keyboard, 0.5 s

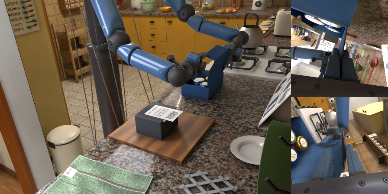R 217 352 1072, 57 0 82, 13 -99 -9, 30. L 333 430 1188, -60 36 -71, 80 17 -58, 8. Base. Camera 542, -3 43 90, 100 8 0

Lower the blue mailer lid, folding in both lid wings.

R> a10 r5 s51 k17 q4 l15 z14 L> x8
